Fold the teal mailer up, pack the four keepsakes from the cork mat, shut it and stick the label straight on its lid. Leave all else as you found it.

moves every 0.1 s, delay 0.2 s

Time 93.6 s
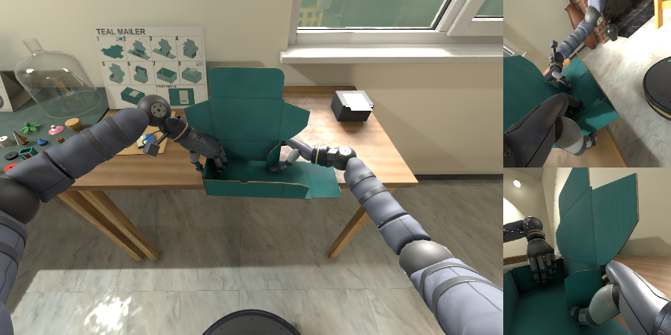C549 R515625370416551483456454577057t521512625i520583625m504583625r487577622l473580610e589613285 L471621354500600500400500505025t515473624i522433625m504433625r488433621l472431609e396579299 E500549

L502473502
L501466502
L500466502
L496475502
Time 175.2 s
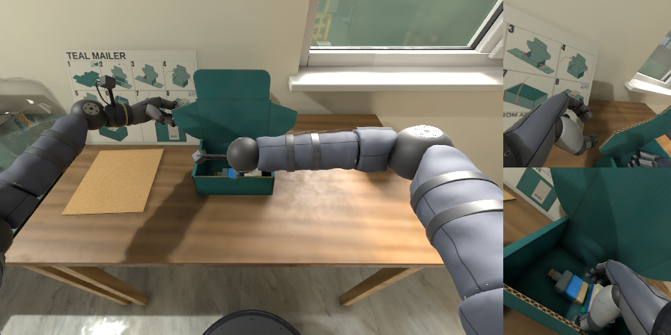C549 R494627356499600502501498600077t513500624i521592626m503592625r487592622l472594608e574567318 L450598385587550498498500400029t514475625i524431625m506431625r490460566l479461559e386586286 E500549

Rm501500500 L500501501t501501500
Rt504503501
R501510498502501499500
Rt504503501
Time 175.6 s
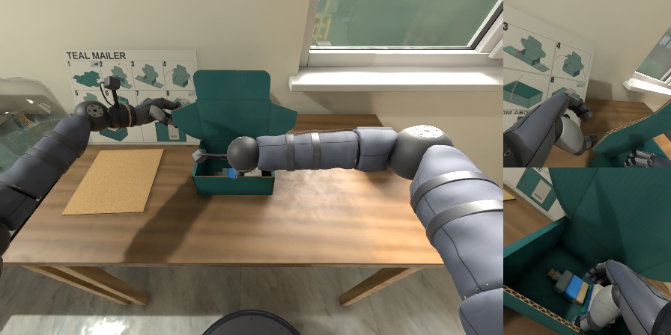C549 R494627356499600502501498600077t514500624i521592626m504592625r487592622l472594608e574567318 L451598385587550499498500400029t515475624i524431625m506431625r490460566l479461559e386586286 E500549

Rt505503501 L499501502
Rt505503501
R501510499t505503501
hold
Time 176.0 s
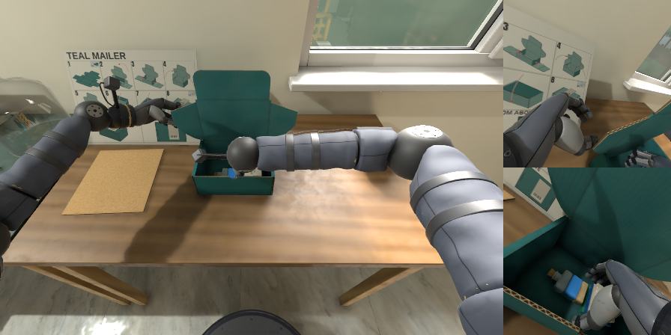C549 R494627356499600502502498600077t514500624i521592626m504592625r487592622l472594608e574567318 L450598385587550499498500400029t515476625i524431625m506431625r490460566l479461559e386587286 E500549

Rt505504501
L500501500
Rt506504501 L500500490
L500500479t500503500i500497500m500496500
Rt506505500 L502500474t500508500i500493500m500493500
Rt502505500i500499500m499499500 L504500477t500510500
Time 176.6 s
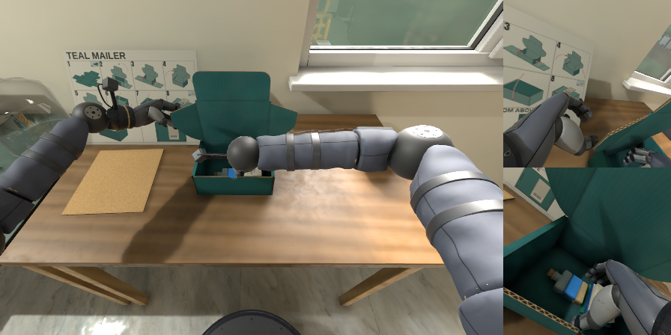C549 R494627356499600501502499600078t514499625i521592626m505592625r487592622l472594608e574567318 L450598381587550499499500400030t515475624i524430625m506430625r490460566l479461559e383586282 E500549

Rt501509501i500496500m499498500 L507500483t500510500
Rt501513501i500494500m500497500 L509501489t500509500e494495493
Rt501510501i500497500m500498500 L511500492t500508500
Rt502508501i500501500 L513499493i500501500
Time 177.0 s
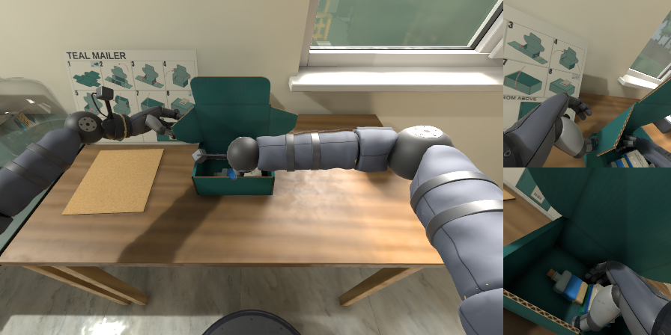C549 R494627356499600502502498600075t513500624i521588626m504591625r487592622l472594608e574567318 L453598373587550499499500400042t515481624i524424625m506424625r490460566l479461559e379585276 E500549

Rt502506501m500501500 L519497496t501505500m500501500
Rt502504501i500503500 L524495500t501500500i500503500m500503500
L528492504t502496500i500501500m500502499r500500499
Rt502503500m500501500 L528489506t502486499i499505500m500505499r500500497l500500498
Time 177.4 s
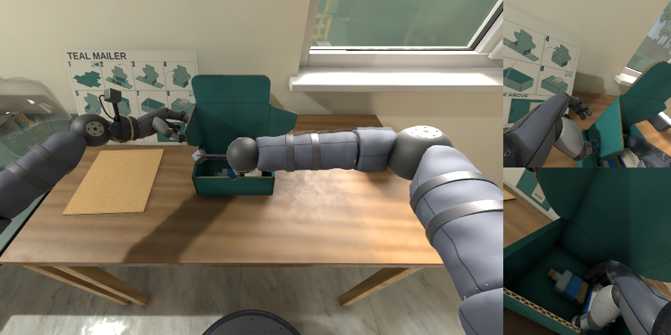C549 R494628356499600502502498600075t513500624i521589626m504591625r487592622l472594608e574567318 L461596371587550499498500400044t513485624i524425625m506425625r490460566l479461559e380584278 E500549

Rt502501500i500502500m500501500 L525489508t503476496i499509498m500509497
Rt503502500 L519490509t504467490i498515496m500515495r500500497l500500497
L513493507t503478493i499512497m500511496r500500497
Rt503503501m500502501 L508496504t503484495i499513497m500512497r500500497l501499498
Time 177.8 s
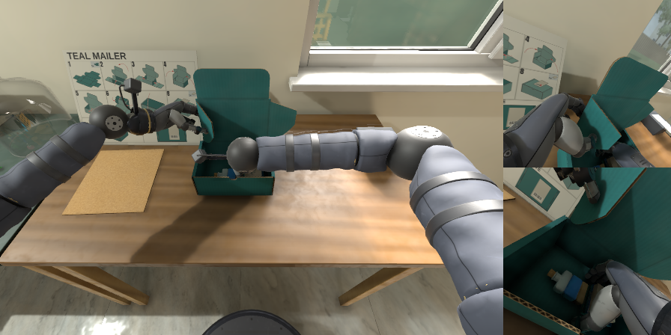C549 R494628356499600502502498600077t513499624i521592626m504591625r487592622l472594608e574567318 L472591373587550498498500400010t515461620i522436623m506436622r490460563l479461557e384584284 E500549

L504498503t502492498i499511498m500510498r500500497l501499498
Rt504504501 L503500502t502490497i499511497m499510497r500500497l500499498
Rm500502500 L504500501t502486495i499512496m499511496l500500498
L504500501t503484493m499511496r500499497l500500498
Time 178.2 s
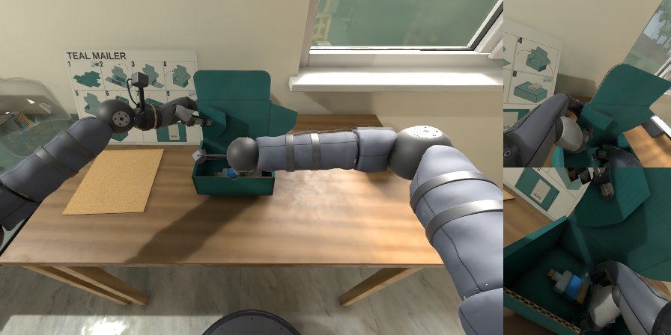C549 R494627356500600502502498600077t513500624i521592626m504592626r487592622l472594608e574567318 L473591374587550499499500400002t514459620i522441623m506441622r490460560l479460554e386584286 E500549

Rt505504501 L505501501t503483493i499511496m500512496l500499498
L504501501t503482492i499512496l500499498
L504501501t503482493m500513495r499499499
Rt506503501m500499500 L504501501t503481492i498512496m499514494
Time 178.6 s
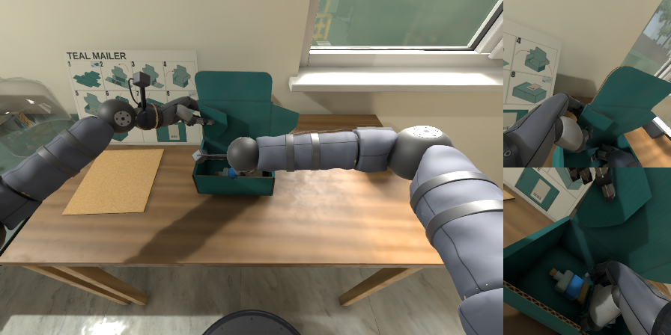C549 R494627356500600502502498600077t513501624i521592626m504593625r487592622l472594608e574567318 L474591374587550499499500400001t514459620i523443623m506442623r491459557l478459552e386584287 E500549

Lt503480492i498513496r499499499
Rt507503501
Lt504479491i498513495m499514493r500498499
hold
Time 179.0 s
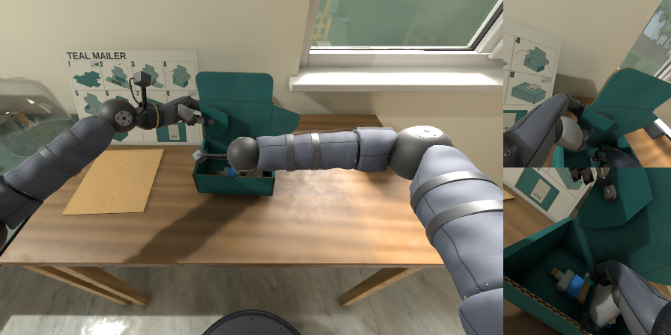C549 R495627357500600502502498600076t513502624i521592626m504593625r487592622l472594608e574567318 L474590375587550499499500400001t514459621i524444624m506443624r490458556l478459551e386584287 E500549

Rt508502501
hold
Lt503482493i498510496m500512495
Rt508502501 Lt501493498i499504499m500505498
Rt509502501 Lt500501500i500499500m500499500
Lt500502500i500498500m499498500
Rt509501500 Lt500503500i500497500m500497500
hold
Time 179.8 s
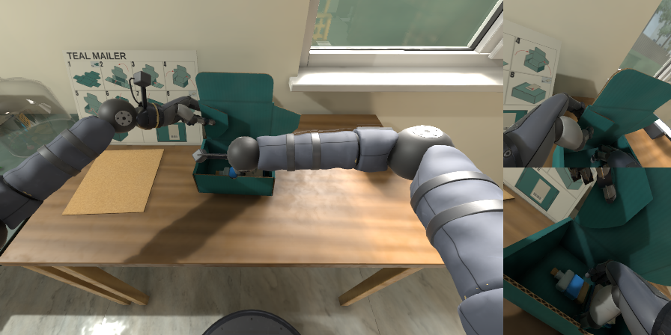C549 R495627357500600502502498600076t514502625i521592626m504593625r487592622l472594608e574567318 L474590375587550499499500400004t513461622i524442625m506441624r490457556l478459551e386584287 E500549

Lt501501500i500498500
Lm500499499
Li500500499
L499501501t501500499m499500499
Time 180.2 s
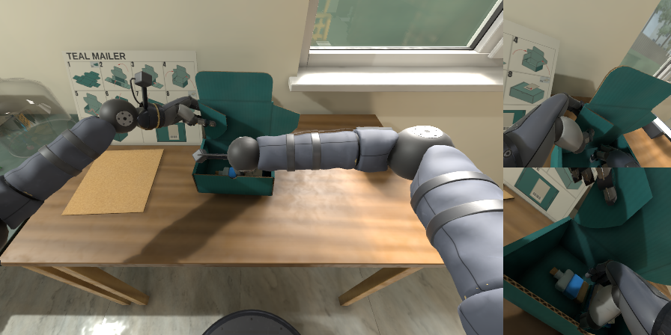C549 R495627357499600502502498600076t515502624i521592626m504593625r487592622l472594608e574567318 L474590375587550499498500400011t513464622i524439625m506438624r490457556l478459551e386584287 E500549

R499510498 L498502501500501500500t501501499i500499499m499499499
L496502500m499499500
Rt508501500 L495501500500501500500
L493501500500502500500t501505502i500496501m501496502r500503507l501502506
